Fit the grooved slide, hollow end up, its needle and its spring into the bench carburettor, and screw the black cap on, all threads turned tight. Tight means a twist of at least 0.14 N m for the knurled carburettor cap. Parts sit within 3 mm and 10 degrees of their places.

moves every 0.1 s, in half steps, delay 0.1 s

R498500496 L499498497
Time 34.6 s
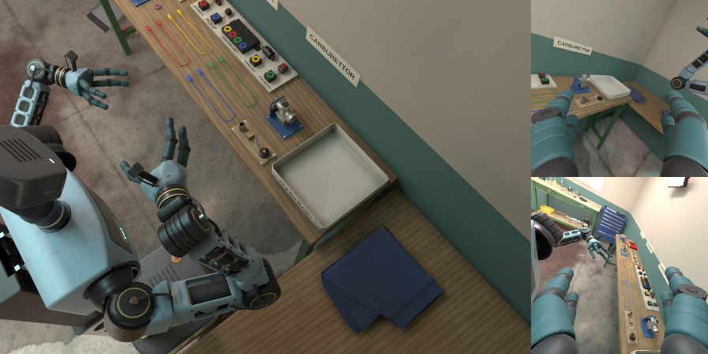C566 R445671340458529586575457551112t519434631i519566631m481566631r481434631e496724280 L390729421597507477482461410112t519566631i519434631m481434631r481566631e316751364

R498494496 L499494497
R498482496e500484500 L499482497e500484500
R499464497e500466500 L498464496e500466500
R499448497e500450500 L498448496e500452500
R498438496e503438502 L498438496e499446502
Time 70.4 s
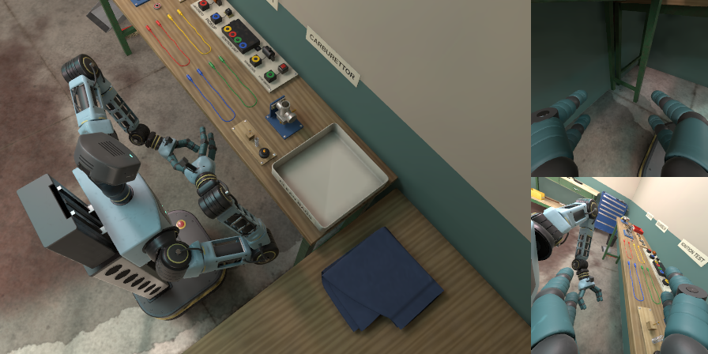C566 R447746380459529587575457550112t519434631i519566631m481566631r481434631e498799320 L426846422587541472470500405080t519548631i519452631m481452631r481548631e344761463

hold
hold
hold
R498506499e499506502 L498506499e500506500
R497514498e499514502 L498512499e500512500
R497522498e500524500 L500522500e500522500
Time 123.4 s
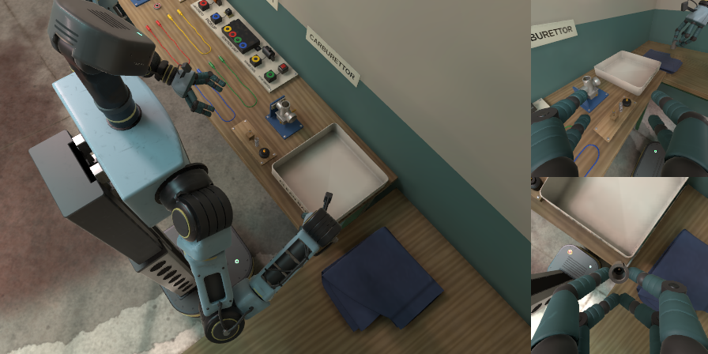C566 R538759325509596528595500469018t519483631i519517631m481506627r481493627e476730264 L462746425587541472469500405080t519548631i519452631m481452631r481548631e379661466

R494498530500502500500
R489496553
R485492574499504502500
R481490598497504501500
R477488614497504501500
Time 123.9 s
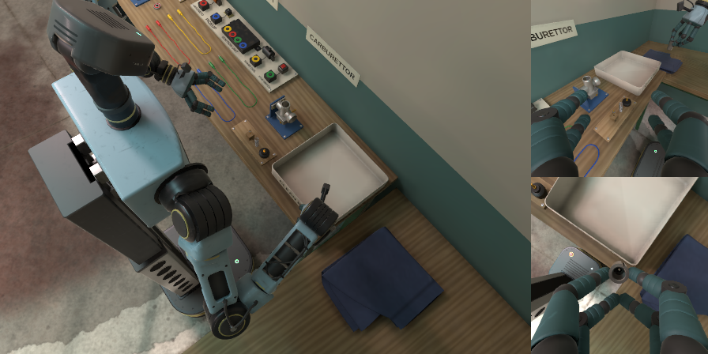C566 R536759334509596527595501468018t519483631i519517631m481506627r481493627e482733269 L462746425587541472469500405080t519548631i519452631m481452631r481548631e379661466

R475488625500506500500
R473488631500506500500
R472490633499506502500
R472490633499506502500
R472492633
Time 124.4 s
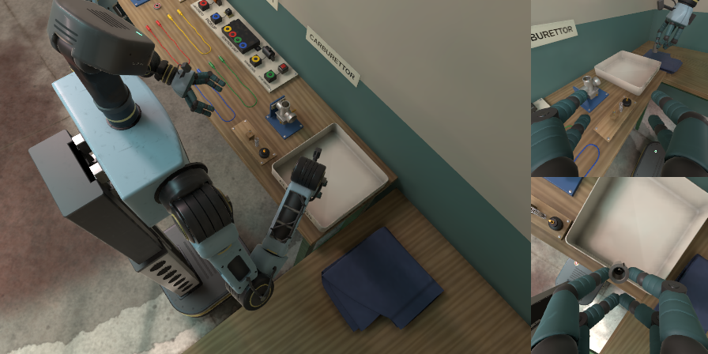C566 R531757361509596525593500464018t519483631i519517631m481506627r481493627e495738289 L462746425587541472469500405080t519548631i519452631m481452631r481548631e379661466

R472492633500506500500
R472494633500506500500
R472498633500506500500
R472500633499504502500
R472502633499504502500
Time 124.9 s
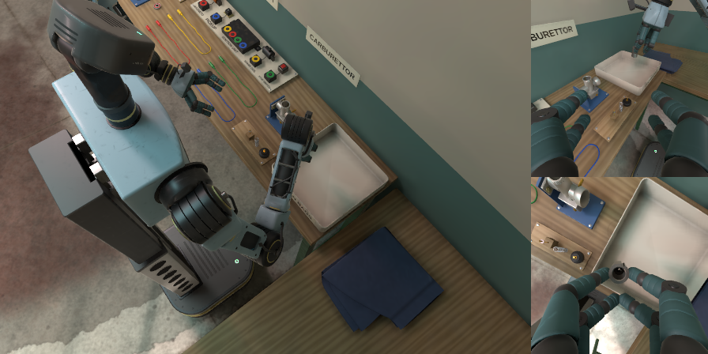C566 R525757391510597522591500459018t519483631i519517631m481506627r481493627e499739315 L462746425587541472469500405080t519548631i519452631m481452631r481548631e379661466

R472504633500506500500
R472506633500506500500
R471506630500506500500
R472508625500506500500
R474512612
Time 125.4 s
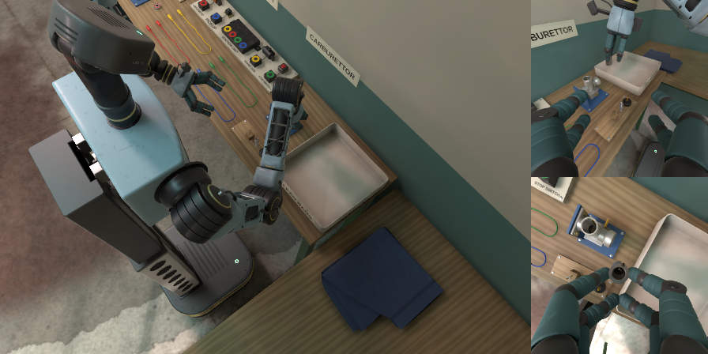C566 R520758417510598519590500456018t519483631i519517631m481506627r481493627e497731339 L462746425587541472469500405080t519548631i519452631m481452631r481548631e379661466

R479520594502504501500
R484526564
R491530539
R493522517
R496512507
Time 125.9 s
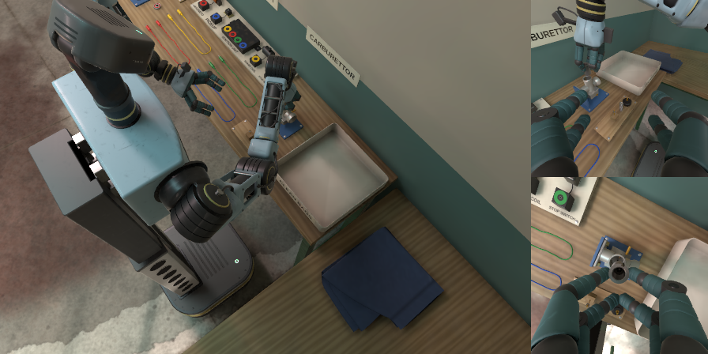C566 R517763433510598519589500454018t519483631i519517631m481506627r481493627e494725349 L462746425587541472469500405080t519548631i519452631m481452631r481548631e379661466

hold
hold
hold
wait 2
R501498496
R500496493
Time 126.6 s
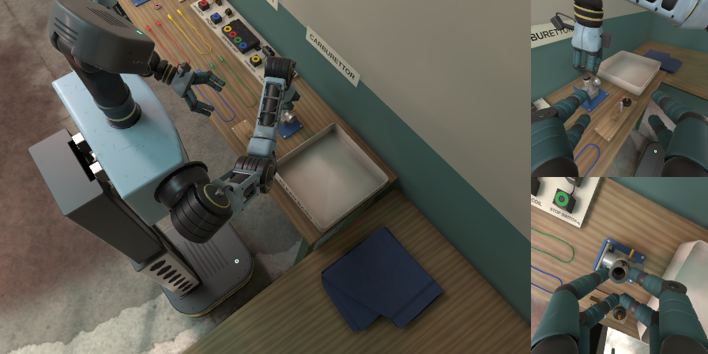C566 R516764434510598520589500454018t519483631i519517631m481506627r481493627e494725349 L462746425587541472469500405080t519548631i519452631m481452631r481548631e379661466

hold
hold
hold
R499500497
R499504497
R501508498500502500500
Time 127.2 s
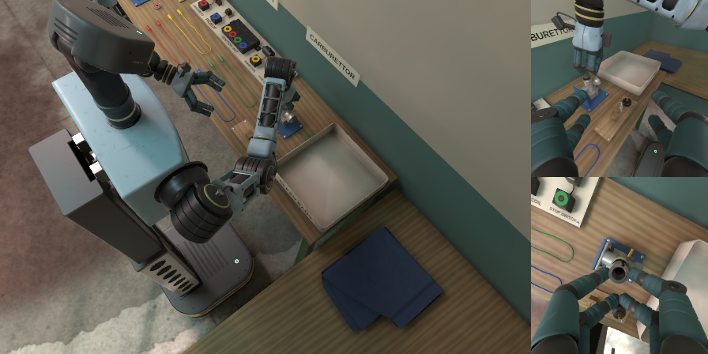C566 R517764433510598520589500454018t519483631i519517631m481506627r481493627e494726349 L462746425587541472469500405080t519548631i519452631m481452631r481548631e379661466

R502510497
R501512496
R501514496
R499514497
R499514497
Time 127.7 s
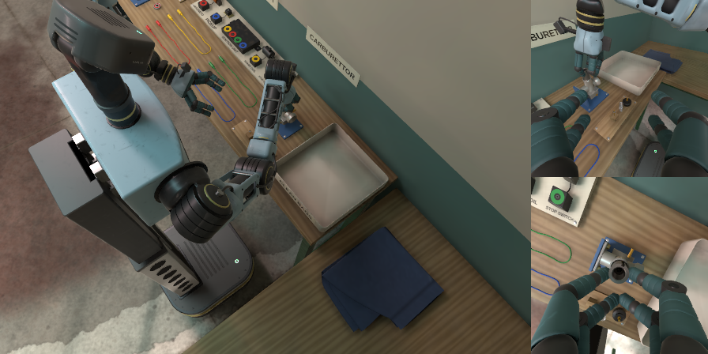C566 R517767433510598519588500453018t519483631i519517631m481506627r481493627e494726349 L462746425587541472469500405080t519548631i519452631m481452631r481548631e379661466

R499512497
R499512497
R499514497
R499514494e506500499
R499510494
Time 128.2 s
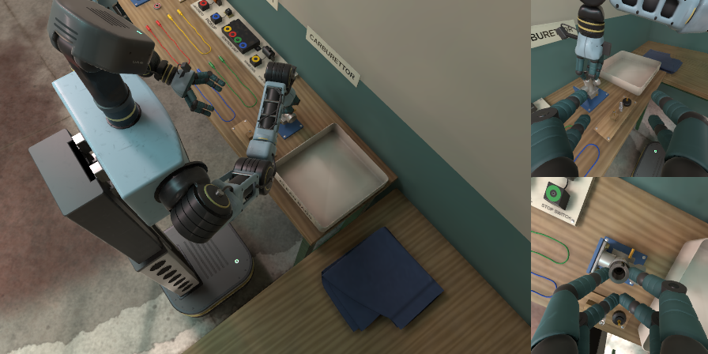C566 R517771433510598519588500453018t519483631i519517631m481506627r481493627e494726348 L462746425587541472469500405080t519548631i519452631m481452631r481548631e379661466

hold
hold
hold
Rt500508498i500489496m500497499r500503499
Rt500502500i500497500m500499500r500501500
Rt500498500i500502500m500501500r500499500
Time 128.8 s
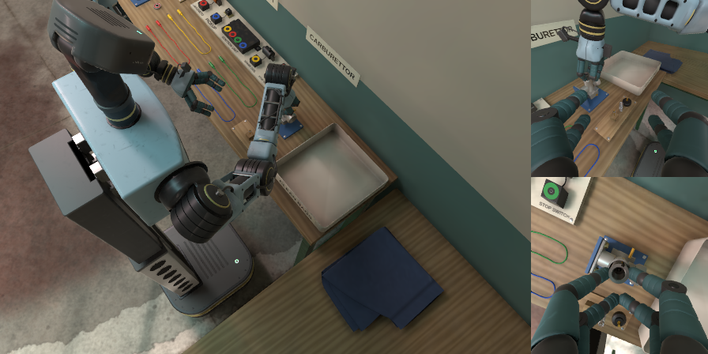C566 R517771433510598519588500453020t519482631i519518631m481507627r481493628e494726348 L462746425587541472469500405080t519548631i519452631m481452631r481548631e379661466

Rt500497500i500503500m500503500r500497500
Rt500494500i500506500m500510501r500491501
Rt500490500i500510500m500516503r500484503
Rt500493500i500508500m500516503r500484503
Rm500512502r500488502
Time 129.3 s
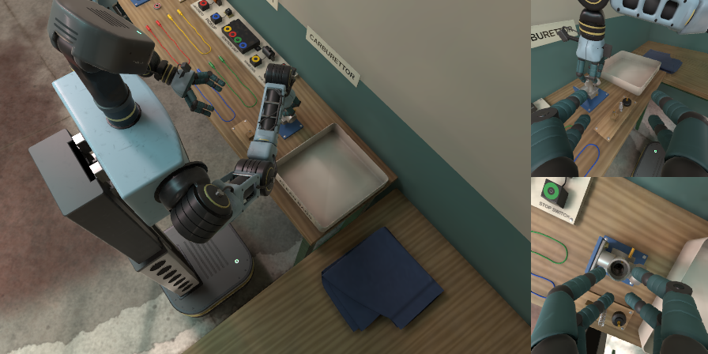C566 R517771433510598519588500453038t519472631i519526631m481520630r481480630e494726348 L462746425587541472469500405080t519548631i519452631m481452631r481548631e379661466

Rm500507501r500493501
Rm500504501
R499494497
R499480497
R500462493m500501500r500499500
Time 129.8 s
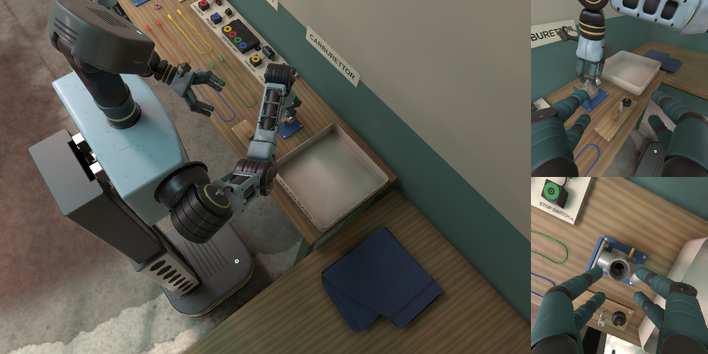C566 R517770433510598519588500453040t519472631i519528631m481527631r481473631e494726348 L462746425587541472469500405080t519548631i519452631m481452631r481548631e379661466

R503444478500504500500
R508440452499506497500
R516454415499510497500
R523474383499514497500
R528486360500516500500
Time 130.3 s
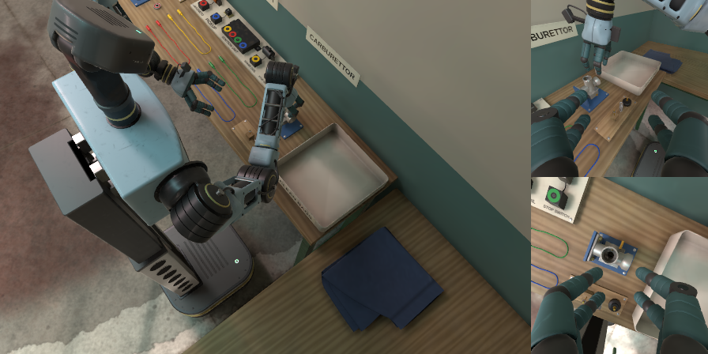C566 R519760422512597519586499449040t519472631i519528631m481528631r481472631e496731340 L462746425587541472469500405080t519548631i519452631m481452631r481548631e379661466

R528492353500518500500e507546392
R529492351498518499500
R529494351498518499500
R529494351498518499500
R528498350498518499500
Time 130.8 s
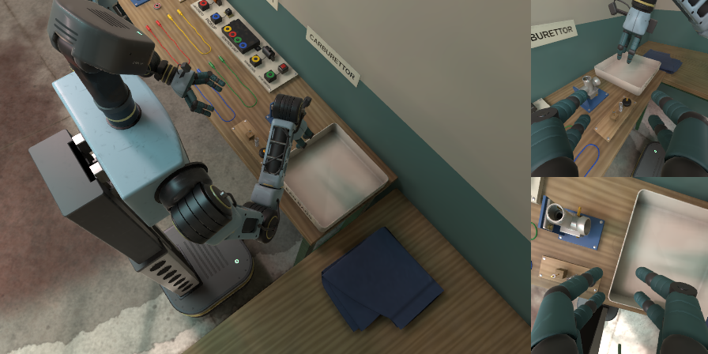C566 R526758389516597519578500437040t519472631i519528631m481528631r481472631e496740317 L462746425587541472469500405080t519548631i519452631m481452631r481548631e379661466

R526502352499518497500
R525506354499518497500
R524512355499518497500e468496378
R521518356499518497500e459486377
R519524359499518497500
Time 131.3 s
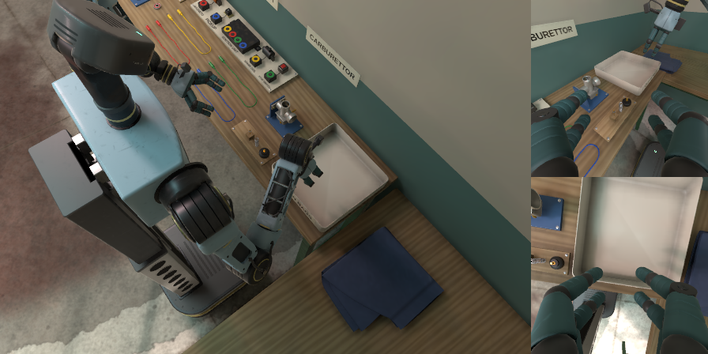C566 R531761359519596518569499428040t519472631i519528631m481528631r481472631e489741291 L462746425587541472469500405080t519548631i519452631m481452631r481548631e379661466

R518528361499516497500
R516532364499516497500
R516536364499516497500
R516538364501518498500
R515538366501518498500
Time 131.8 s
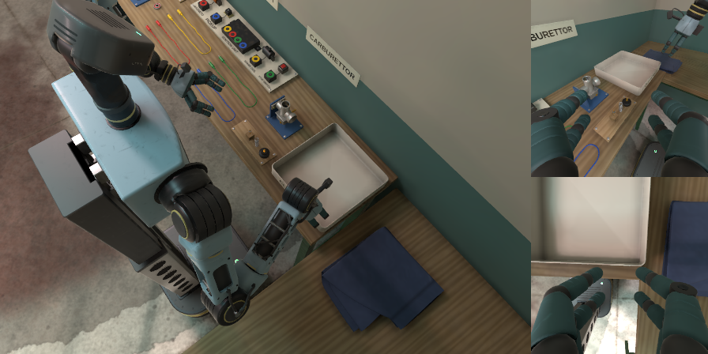C566 R535768332522596517560500420040t519472631i519528631m481528631r481472631e474734270 L462746425587541472469500405080t519548631i519452631m481452631r481548631e379661466

R514536370499516497500
R512532381499516497500
R511528397499514497500
R508522419499512497500e458474480
R505516441e474482485
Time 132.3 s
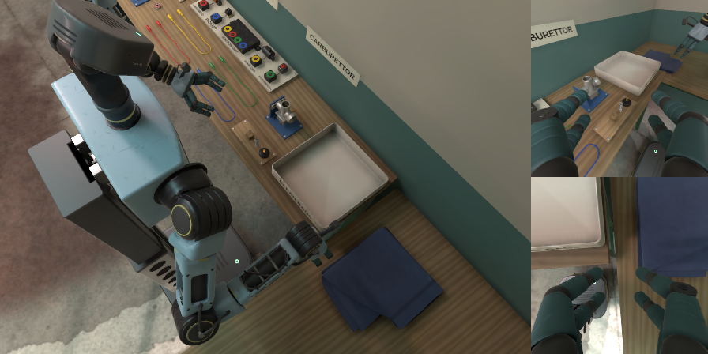C566 R538774310525596515552500415040t519472631i519528631m481528631r481472631e460728262 L462746425587541472469500405080t519548631i519452631m481452631r481548631e379661466

R504510462e485488490
R502506479
hold
R499500497500502500500
hold
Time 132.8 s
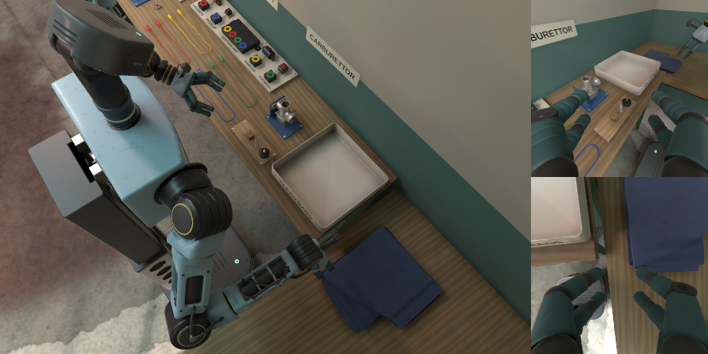C566 R538775307525596515551500414040t519472631i519528631m481528631r481472631e458726261 L462746425587541472469500405080t519548631i519452631m481452631r481548631e379661466

hold
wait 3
R499502502
hold
hold
hold
